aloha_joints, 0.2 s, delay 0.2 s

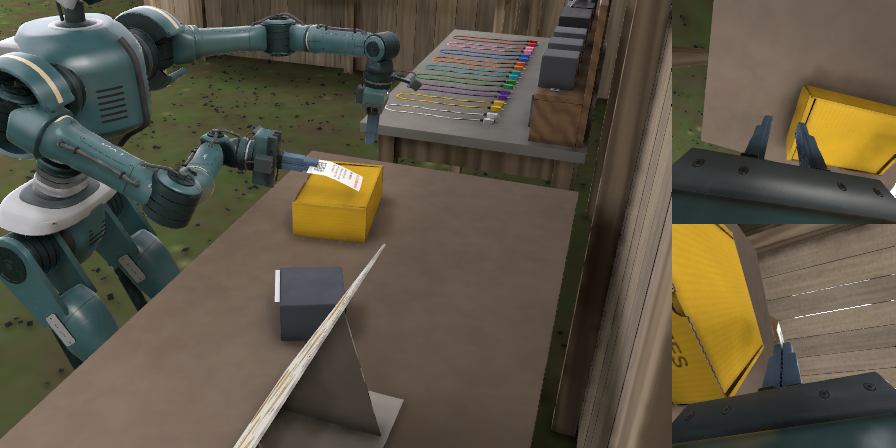R joints 66 1 -101 104 -20 -96 3, 470 111 151, 98 17 -10, 9 4 100, 0. L joints 87 50 -82 73 89 -98 30, 533 349 138, -8 -2 -100, 11 -99 1, 34. Torso joints 357. Base. Camera 934 -1188 747, -27 84 -47, 95 31 1
[1.515, 0.864, -1.433, 1.272, 1.557, -1.714, 0.516, 0.31, 1.151, 0.017, -1.759, 1.813, -0.350, -1.678, 0.059, 0.00, 0.357, 0.000, 0.000, 0.000]

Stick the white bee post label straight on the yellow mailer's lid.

[1.513, 0.864, -1.434, 1.272, 1.557, -1.712, 0.515, 0.31, 1.099, -0.243, -1.701, 1.551, -0.257, -1.720, 0.044, 0.00, 0.358, 0.000, 0.000, 0.000]
